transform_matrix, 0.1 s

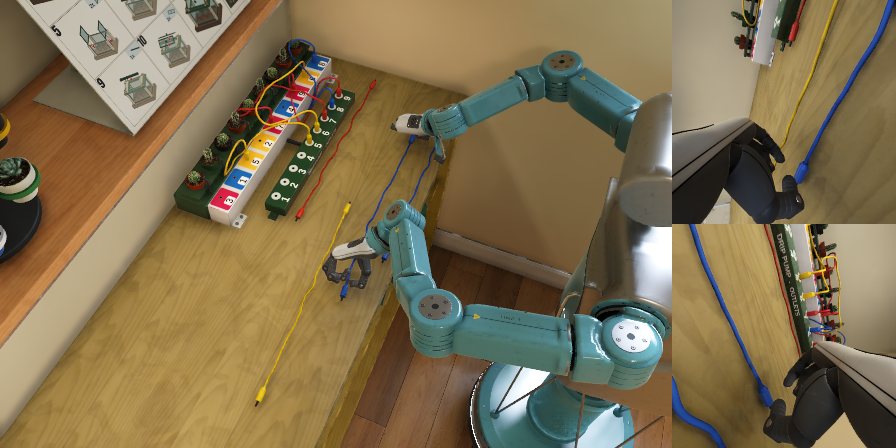R 632 -356 828, 2 -54 -84, 100 3 0, 11, tips 18 28 106, 18 66 108, 7 43 74. L 614 156 827, -8 54 -84, -99 -14 0, 11, tips 17 -28 106, 18 -65 107, 7 -43 74. Base. Camera 352 797 2035, 23 -53 -81, -91 -40 0
right matrix: -0.024 1.000 0.018 0.632 0.838 0.030 -0.545 -0.356 -0.545 0.002 -0.838 0.828; gripper: 0.011; thumb: 0.018 0.028 0.106; index: 0.018 0.066 0.108; middle: 0.007 0.043 0.074
left matrix: 0.116 -0.990 -0.078 0.614 -0.833 -0.140 0.536 0.156 -0.541 0.003 -0.841 0.827; gripper: 0.011; thumb: 0.017 -0.028 0.106; index: 0.018 -0.065 0.107; middle: 0.007 -0.043 0.074
base: 0.000 0.000 0.000

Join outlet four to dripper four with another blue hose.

right matrix: -0.023 1.000 0.016 0.632 0.838 0.028 -0.545 -0.359 -0.545 0.001 -0.838 0.804; index: 0.017 0.066 0.108; middle: 0.007 0.044 0.075
left matrix: 0.116 -0.990 -0.078 0.613 -0.833 -0.140 0.536 0.160 -0.542 0.003 -0.841 0.804; thumb: 0.017 -0.028 0.107; index: 0.018 -0.066 0.108
